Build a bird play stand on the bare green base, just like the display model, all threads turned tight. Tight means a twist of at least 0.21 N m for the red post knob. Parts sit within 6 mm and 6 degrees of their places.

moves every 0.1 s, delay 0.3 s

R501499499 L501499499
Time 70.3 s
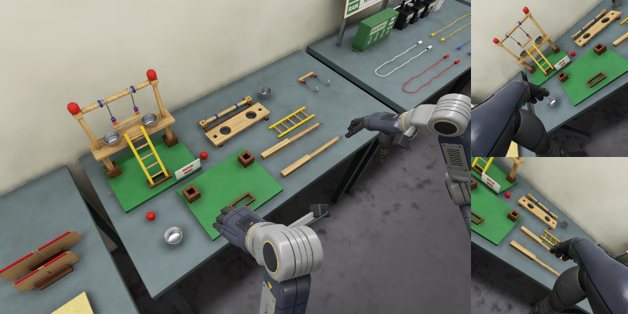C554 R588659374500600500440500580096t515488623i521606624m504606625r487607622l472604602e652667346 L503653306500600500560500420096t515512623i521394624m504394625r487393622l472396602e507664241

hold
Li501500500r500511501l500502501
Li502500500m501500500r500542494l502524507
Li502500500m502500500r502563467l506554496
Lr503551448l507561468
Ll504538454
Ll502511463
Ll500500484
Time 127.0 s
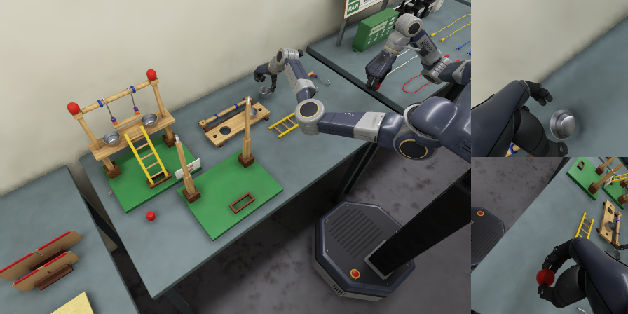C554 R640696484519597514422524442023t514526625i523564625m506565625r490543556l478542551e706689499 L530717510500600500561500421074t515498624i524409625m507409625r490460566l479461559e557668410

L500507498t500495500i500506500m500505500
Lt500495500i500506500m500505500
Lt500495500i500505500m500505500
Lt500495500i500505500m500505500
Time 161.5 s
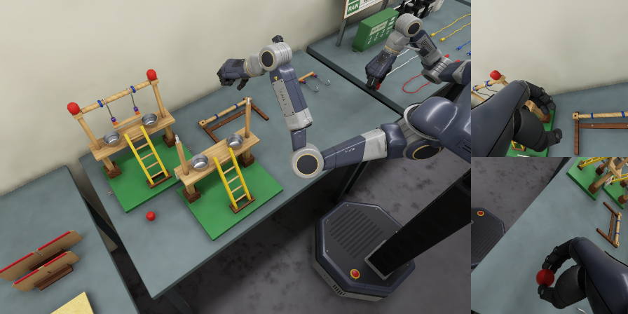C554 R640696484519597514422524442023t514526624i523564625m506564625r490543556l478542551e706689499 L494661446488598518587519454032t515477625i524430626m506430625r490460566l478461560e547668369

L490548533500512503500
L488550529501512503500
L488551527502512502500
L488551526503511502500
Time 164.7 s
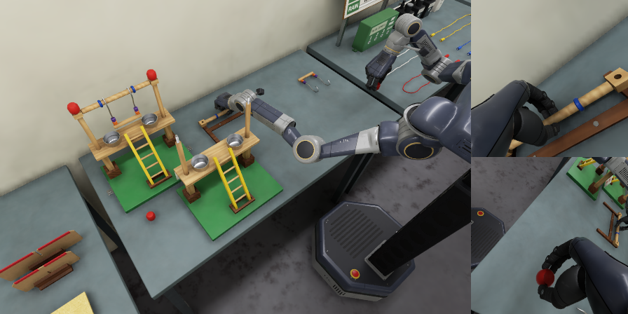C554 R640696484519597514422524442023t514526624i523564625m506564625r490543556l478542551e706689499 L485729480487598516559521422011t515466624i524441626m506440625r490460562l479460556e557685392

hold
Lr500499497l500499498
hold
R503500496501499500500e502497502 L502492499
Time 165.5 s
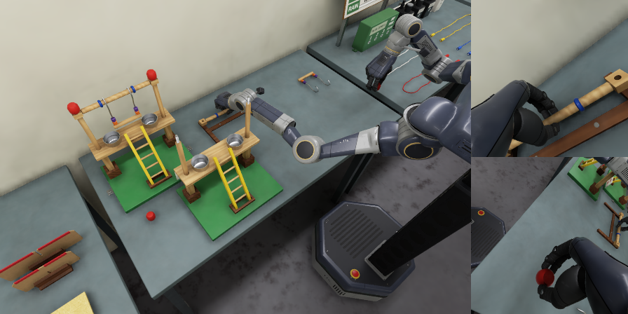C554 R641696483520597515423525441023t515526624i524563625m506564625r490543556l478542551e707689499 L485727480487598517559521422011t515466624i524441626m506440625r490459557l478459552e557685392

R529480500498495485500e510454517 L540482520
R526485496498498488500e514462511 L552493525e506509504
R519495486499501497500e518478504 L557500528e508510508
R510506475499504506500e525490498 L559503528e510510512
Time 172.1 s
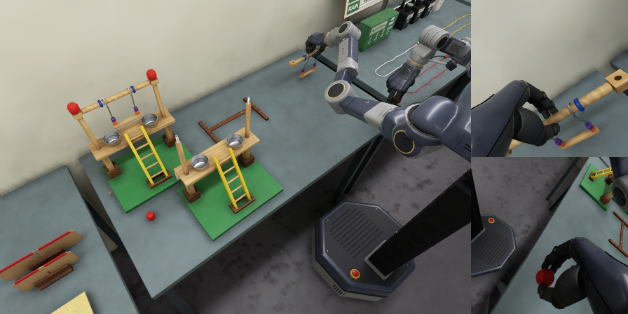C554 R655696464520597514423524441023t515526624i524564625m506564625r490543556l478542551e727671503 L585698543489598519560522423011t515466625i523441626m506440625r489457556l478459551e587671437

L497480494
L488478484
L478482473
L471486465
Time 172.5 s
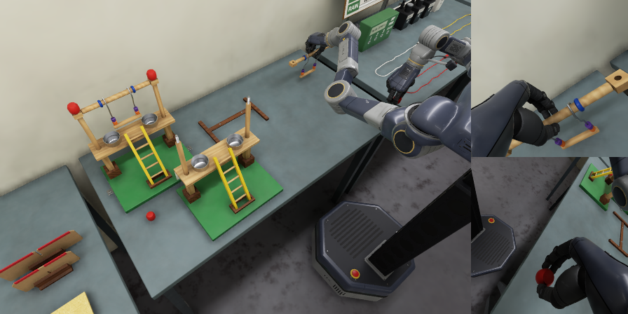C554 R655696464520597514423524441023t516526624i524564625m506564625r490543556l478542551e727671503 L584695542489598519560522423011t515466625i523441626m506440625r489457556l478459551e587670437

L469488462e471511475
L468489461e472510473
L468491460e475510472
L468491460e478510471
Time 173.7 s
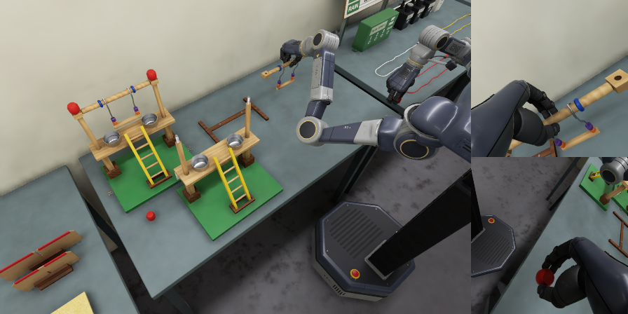C554 R655696464520597514423524441023t515526625i524564625m507564625r490543556l478542551e727672503 L549680499489597519560522423011t515466625i523441626m506440625r489457556l478459551e560681405

L471485461
L471485461e491495475
L472484461
L472483460
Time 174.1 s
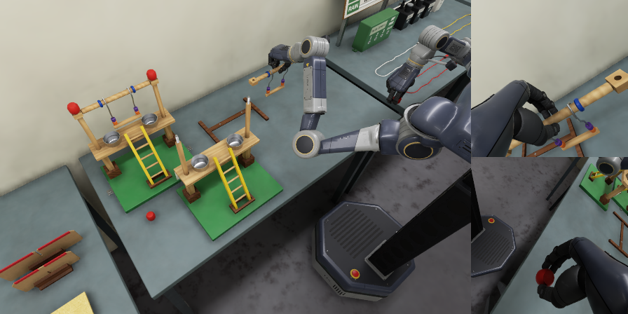C554 R655696464520597514423524441023t515526625i524564625m507564625r490543556l478542551e727672503 L535674482488597519561522424011t515466625i523441626m506440625r489457556l478459551e556682393

L473483460
L473483461
L474482461
L474481460e494488479
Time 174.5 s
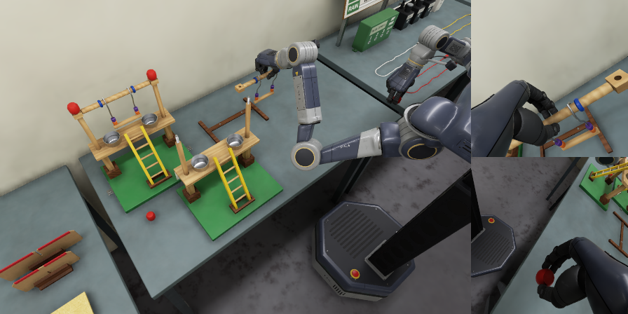C554 R655696464520597514423524442023t515526625i524564625m507564625r490543556l478542551e727672503 L523668465488597519561522424011t515466625i523441626m506440625r489457556l478459551e552680382

L475481460499499500500
Rt499512497 L476480460
L477480460
L478479459
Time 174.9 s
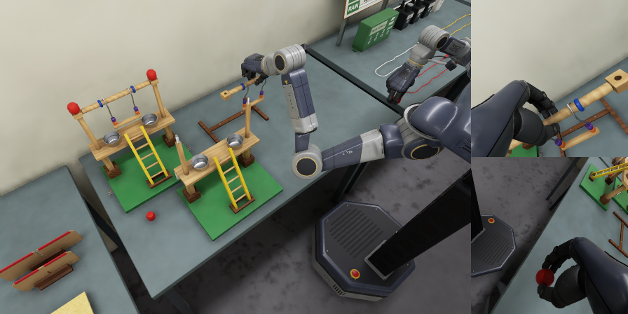C554 R655696464520597514423524442023t515526625i524564625m507564625r490543556l478542551e727672503 L511660448488597519561522424011t515466625i523441626m506440625r489457556l478459551e550677373

L479478459
L480478459
L480477459e497478482
L481477459e498477483
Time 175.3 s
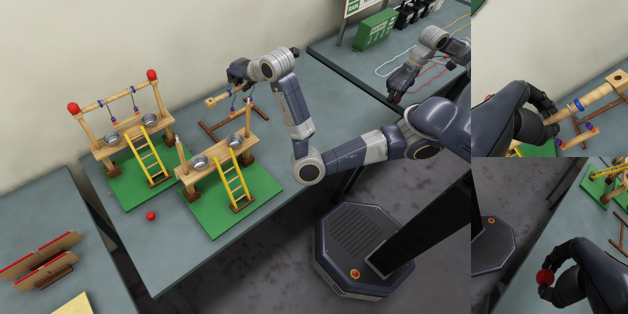C554 R655696464520597514423524442023t514526624i524564625m507564625r490543556l478542551e727672503 L499651428488598518561522424011t515466625i523441626m506440625r489457556l478459551e548669364

Rt502512497i499495499 L481477459e499476485
L481479459e500476486
L482483459e501478487
L485491466500499500500e501484490
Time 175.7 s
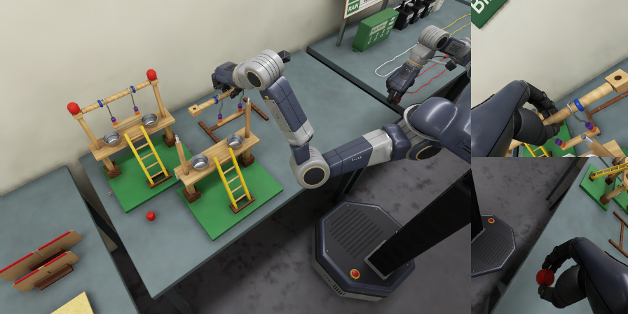C554 R655696464520597514423524442023t514526624i524564625m507564625r490543556l478542551e727672503 L491642413489598519561522424011t515466625i523441626m506440625r489457556l478459551e547661358

L490500476e502494491
L495510487
L500516496
L502512500
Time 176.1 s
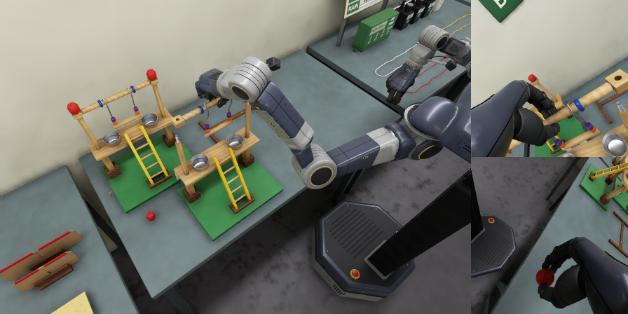C554 R655696464520597514423524442023t514526624i524564625m507565625r490543556l478542551e727672503 L482636396489598519562522424011t515466625i523441626m506440625r489457556l478459551e547652353

hold
hold
hold
hold
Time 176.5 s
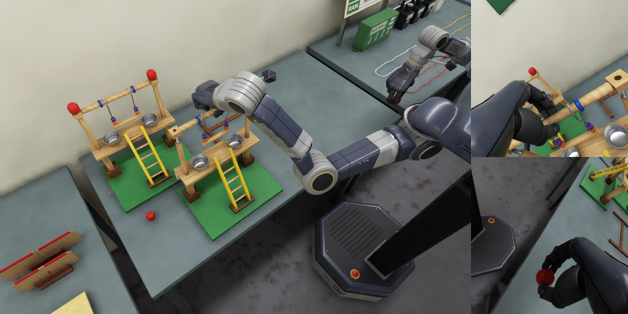C554 R655696464520597514423524442023t514526624i524564625m507565625r490543556l478542551e727672503 L481641392489598519562522424011t515466625i523441626m506440625r489457556l478459551e548656351

hold
L503498501
hold
L503498501
hold
L502499500
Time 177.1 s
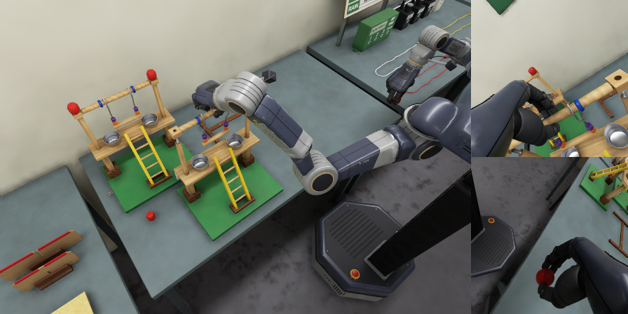C554 R655696464520597514423524442023t514526624i524564625m507565625r490543556l478542551e727672503 L481641393488598519562522425011t515466625i523441626m506440625r489457556l478459551e548656351

Lt501486496i499508498
L501500500500501500500
L501502499
L501503499500501500500
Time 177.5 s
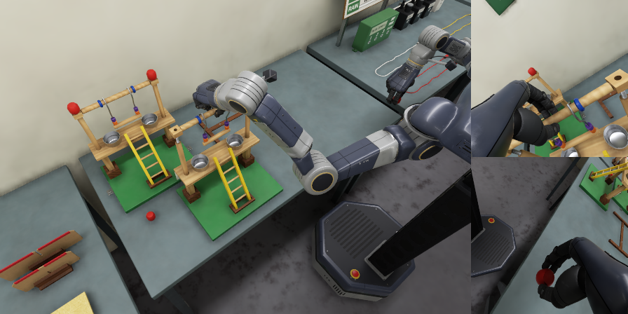C554 R655696464520597514423524442023t514526624i524564625m507565625r490543556l478542551e727672503 L481641393488598519562522424011t515466625i523441626m506440625r489457556l478459551e548656351

L502503499
L502502500
L502501500
L502501500
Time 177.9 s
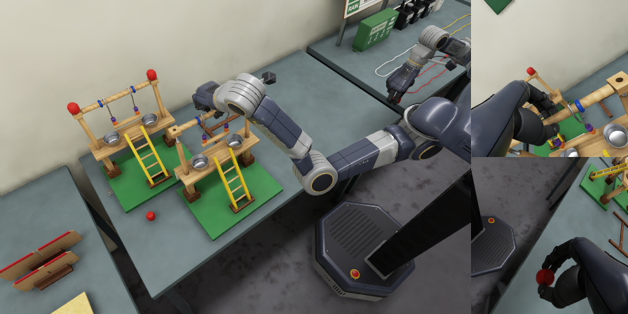C554 R655696464520597514423524442023t514526624i524564625m507565625r490543556l478542551e727672503 L481642393489598519561521424011t514466625i524441626m506440625r489457556l478459551e548656351

L501502500
L501503500
L501505499
L501499500500500500500
hold
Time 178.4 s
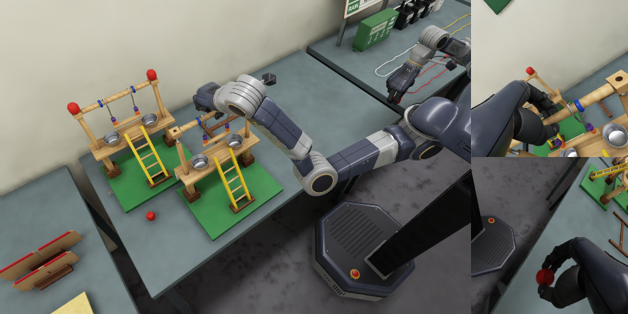C554 R655696464520597514423524442023t514526624i524564625m507565625r490543556l478542551e727672503 L481643393489598519561522424011t514466625i524441626m506440625r489457556l478459551e548657351

hold
hold
hold
Lt503486496i499508497m500506498
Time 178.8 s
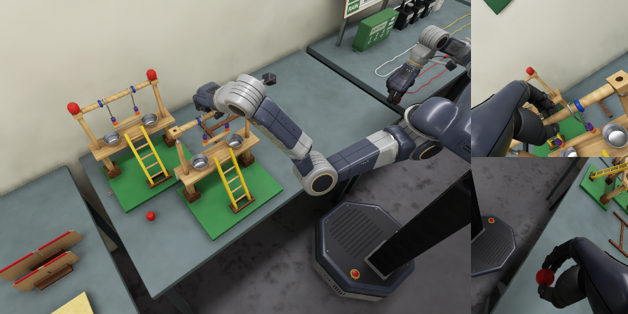C554 R655696464520597514423524442023t514526624i524564625m507565625r490543556l478542551e727672503 L481643393489598519561522424011t514466625i524441626m506440625r489457556l478459551e548657351

hold
L501497499
L501495499499499500500
Rt502512497i499494498m499493497 L502492499499498500500
L502492499500498500500
L502494499
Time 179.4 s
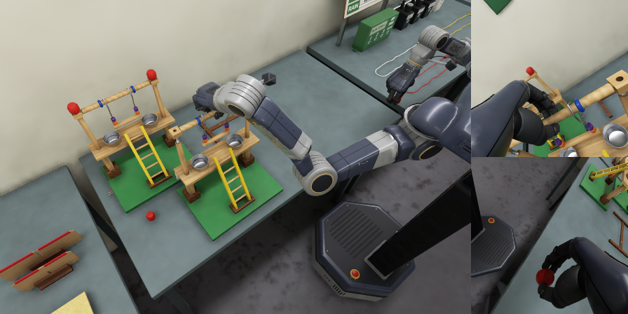C554 R655696464520597514423524442023t514526624i524564625m507565625r490543556l478542551e727672503 L481643393489598519561522424011t515466625i524441626m506440625r489457556l478459551e548657351

L502496500500499500500
hold
hold
hold
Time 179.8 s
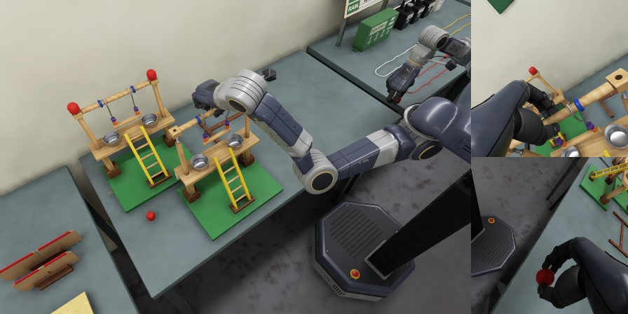C554 R655696464520597514423524442023t515526624i524564625m506564625r490543556l478542551e727672503 L481641393489598518563521425011t515467625i524441626m506440625r489457556l478459551e548655351

L502500500499500501500
L502503500497500501500
L502504500497500501500
L502504500
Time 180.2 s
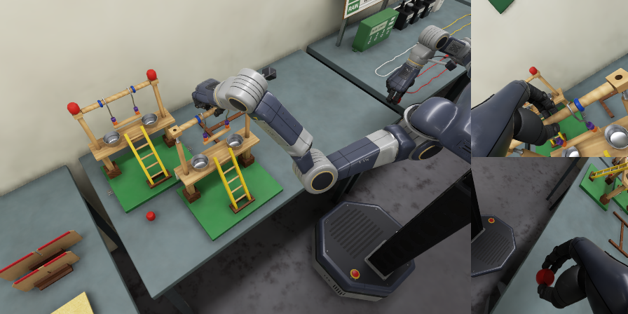C554 R655696464520597514423524442023t515526624i524564625m506564625r490543556l478542551e727672503 L481640393488598517563521425011t515467625i524441626m506440625r489457556l478459551e548655351

L502504500
L501503500
L501502500
L502501500
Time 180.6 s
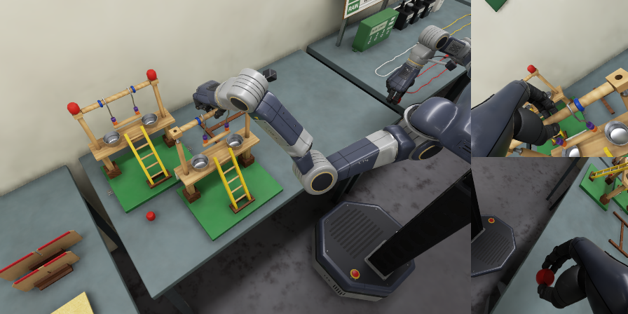C554 R655696464520597514423524442023t515526624i524564625m506564625r490543556l478542551e727672503 L481643393487598514563519425011t515467625i524441626m506440625r489457556l478459551e548656351

L502500500
L502500499
L502501499
Rt500512497 L502502500
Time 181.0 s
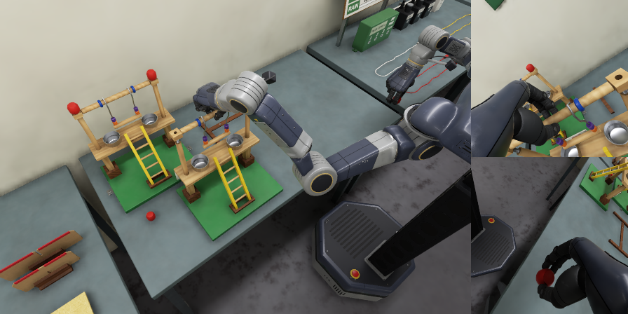C554 R655696464520597514423524442023t515526624i524564625m506564625r490543556l478542551e727672503 L481644393487598514563519425011t515467625i524441626m506440625r489457556l478459551e548658351

L502503500
L502504500
L502504499
L502504499
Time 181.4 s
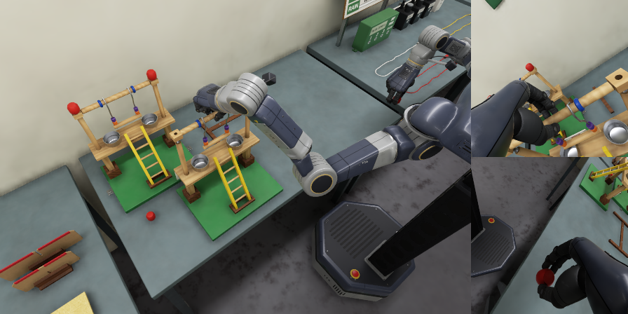C554 R655696464520597514423524442023t515526624i524564625m506564625r490543556l478542551e727672503 L481645393487598514563519425011t515467625i524441626m506440625r489457556l478459551e548658351

L502504500
L502504500
L502504500
L501504499
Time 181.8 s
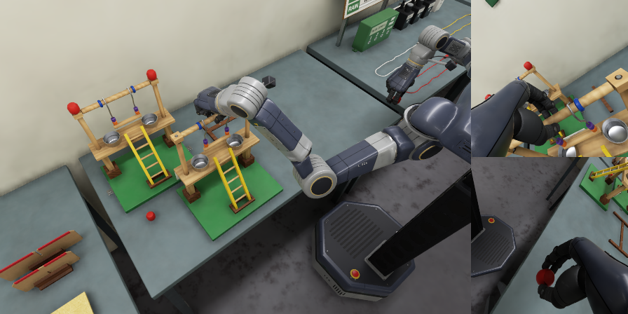C554 R655696464520597514423524442023t514526624i524564625m506564625r490543556l478542551e727672503 L481648393487598515563519425011t515467625i524441626m506440625r489457556l478459551e549661351

L501504499
L502504500
L502503500
Lt503486495
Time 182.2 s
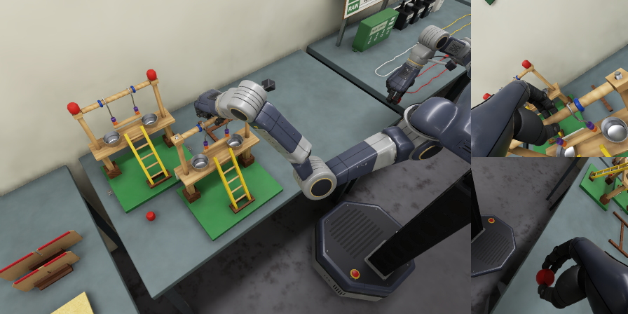C554 R655696464520597514423524442023t514526624i524564625m506564625r490543556l478542551e727672503 L481650393487598515563519425011t515467625i524441626m506440625r489457556l478459551e549662351

hold
L501499500
hold
hold
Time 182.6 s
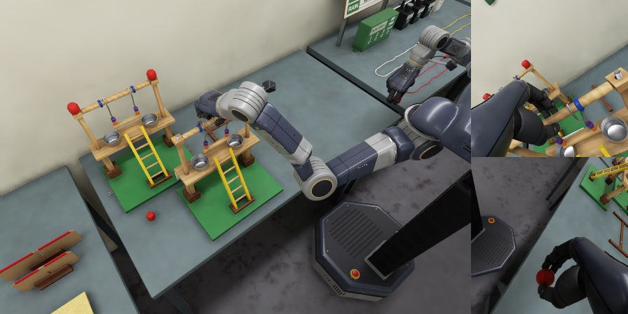C554 R655696464520597514423524442023t514526624i524564625m506564625r490543556l478542551e727672503 L481650393487598515563520425011t515466625i524441626m506440625r489457556l478459551e549663351

hold
hold
hold
hold
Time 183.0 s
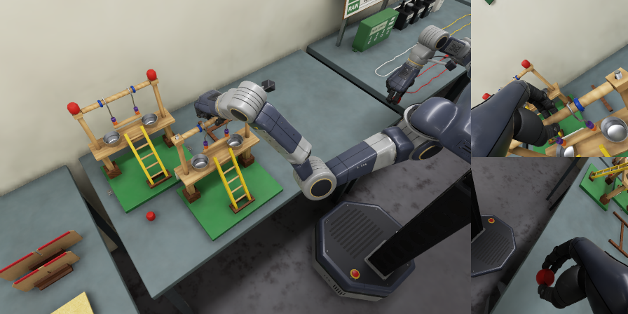C554 R655696464520597514423524442023t514526624i524564625m506564625r490543556l478542551e727672503 L481650393487598515563519425011t515466624i524441626m506440625r489457556l478459551e549663351

Lt502493498i499504499m500503499
L501500499500501500500t500501500i500501500m500501500
Lt500501500i500498500m500498500
L502498499500500500500t500502500i500497500m500497500
L503490499t500503500i500496500m500496500
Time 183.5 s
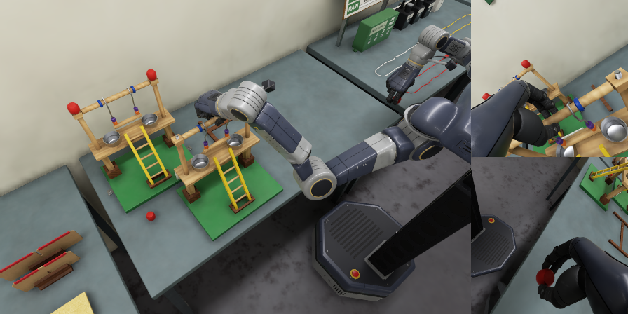C554 R655696464520597514423524442023t514526624i524564625m506564625r490543556l478542551e727672503 L481650393487598515563519425011t515467624i524441626m506440625r489457556l478459551e549663351

L504479497t500499500i500500499m500500499
L506468496t500507500i500492500m500493500r500501502l500501502
L507463495t500513500i500486500m500487500r500500504l500501503
L505465497r500501504
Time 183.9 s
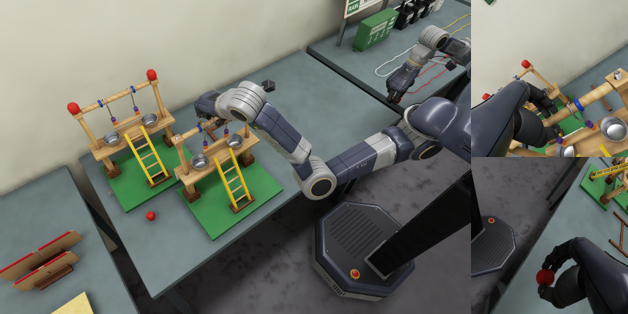C554 R655696464520597514423524442023t514526624i524564625m506564625r490543556l478542551e727672503 L481648392488598515563519424018t515470625i524437626m507437625r489457556l478459551e549660351

L502470499r501503504l501501505
L500477501r501503504
L500483501r500502504l501501504
L501490500r500500502
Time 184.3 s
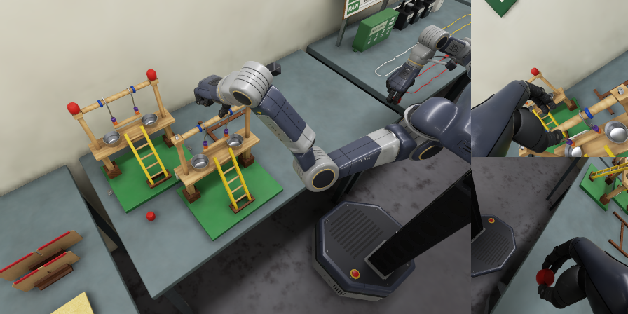C554 R655696464520597514423524442023t514526624i524564625m506564625r490543556l478542551e727672503 L483635391488598515563519424039t515480625i524426626m507426625r490458560l478460554e547651351

L502496500500499501500r500500502
Ll500500501
Lr500499502
hold
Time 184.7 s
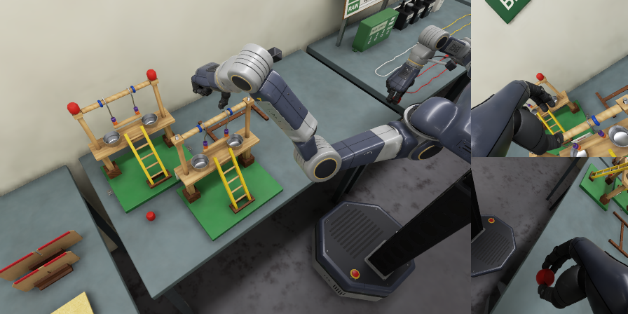C554 R655696464520597514423524442023t514526624i524564625m506564625r490543556l478542551e727672503 L482628391488598515562519424044t515483625i524424626m507424625r490461564l479461559e547643353

R501497500 L502496499
R501492500e500493500 L502492499e501491499
R502487500e501487499 L502486500e500486498
R502483499e501483499 L502482499e500482500
